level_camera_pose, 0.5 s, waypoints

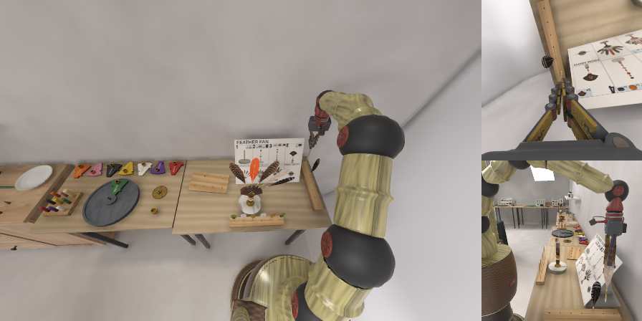R 402 658 629, 12 99 2, -98 12 16, 0. Base. Camera 939, 0 79 61, 100 0 0
R600664407512599502402512516000 B500500500

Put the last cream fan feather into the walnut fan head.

R558652387533594507420524556000
